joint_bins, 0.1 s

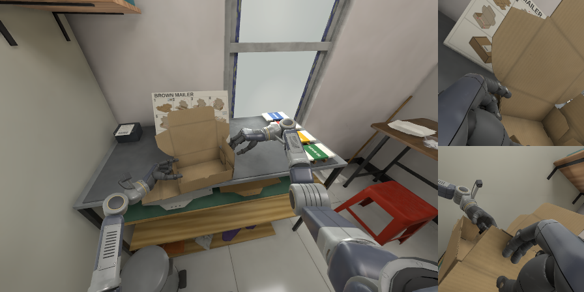R joints 19 66 -12 34 90 -105 -84, 600 -138 943, -1 64 -76, -2 76 64, 26, tips 15 26 124, 24 67 126, 6 67 125, -10 40 66, -21 39 60. L joints 36 15 -26 94 73 -52 19, 564 119 895, 25 -95 -20, -97 -24 -6, 56, tips 25 0 125, 18 -98 126, 6 -44 73, -10 -41 65, -22 -39 59. Torso joints 481. Base. Camera 118 -10 1355, 78 -9 -62, -11 -99 0

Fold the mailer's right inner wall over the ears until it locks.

127 129 128 125 128 127 126 71 128 128 128 128 128 128 128 128 128 128 128 128 128 128 128 128 128 128 128 128 128 128 156 128 128 128 128 128 128 128 128 128 128 128 128 128 128 128 128 128 128 128
